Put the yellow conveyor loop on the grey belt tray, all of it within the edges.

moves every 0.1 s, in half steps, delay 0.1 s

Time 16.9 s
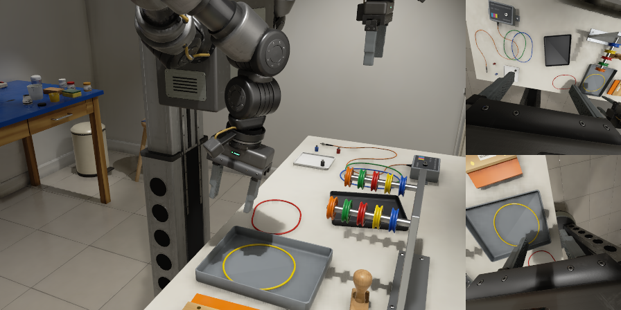C521 R499590437482598509412480542069e473482408 L582536506500600500455500411110e562444569

R498474499
R498490499
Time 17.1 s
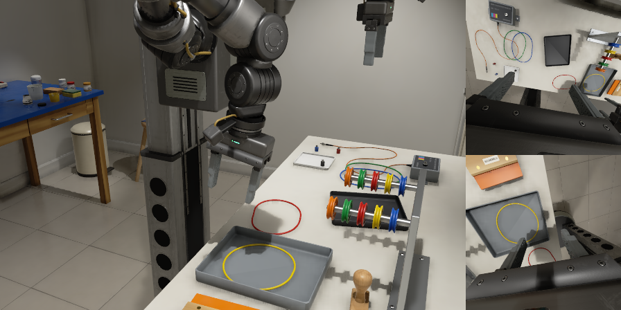C521 R499586437482598509412480543070e470478410 L582536506500600500455500411110e562444569

R500496500
hold
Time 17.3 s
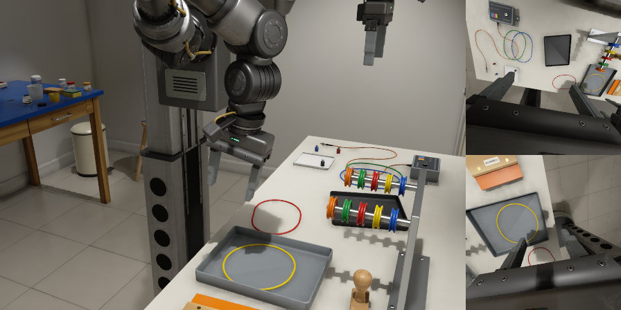C521 R499585437481598509412479542070e470478410 L582536506500600500455500411110e562444569

hold
hold
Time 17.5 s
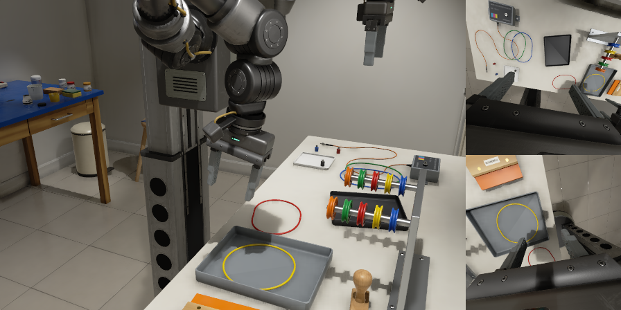C521 R499585437481598509412479542070e470477410 L582536506500600500455500411110e562444569

hold
hold
